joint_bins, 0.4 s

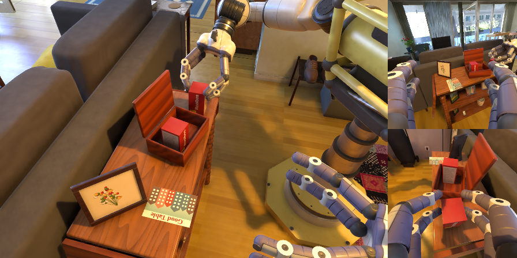R joints 41 67 -26 138 -109 61 -80, 643 -274 119, 60 55 -59, 74 -67 13, 52, tips 29 -40 233, 29 37 233, -29 43 234, -29 -45 234. L joints 20 38 13 132 -95 60 -111, 667 307 269, 64 -76 -7, -76 -63 -13, 202, tips 29 117 235, 29 -117 234, -29 -117 234, -29 117 234. Torso joints 335. Camera 918 483 759, -22 -64 -73, -95 32 0

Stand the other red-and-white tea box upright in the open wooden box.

167 104 119 130 119 170 158 65 128 128 128 128 128 128 128 128 128 128 128 128 128 128 128 128 128 128 128 255 128 128 128 128 128 128 128 128 128 128 128 128 128
